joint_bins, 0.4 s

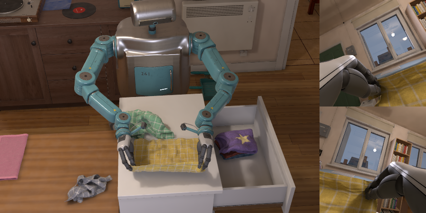R joints 101 20 -103 65 2 -41 128, 806 -105 294, 72 33 -62, 70 -33 63, 0, tips 13 42 126, 21 49 125, 4 52 126. L joints 90 23 -78 60 3 -33 96, 827 163 302, 72 -24 -65, -70 -24 -68, 0, tips 14 -39 125, 22 -48 125, 4 -49 125. Torso joints 241. Base. Camera 1986 -29 1600, -76 2 -65, 5 100 -2

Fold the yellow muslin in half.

132 134 128 142 136 121 123 1 128 128 128 128 128 128 128 128 128 131 137 127 148 138 116 122 1 128 128 128 128 128 128 128 128 128 128 128 128 128
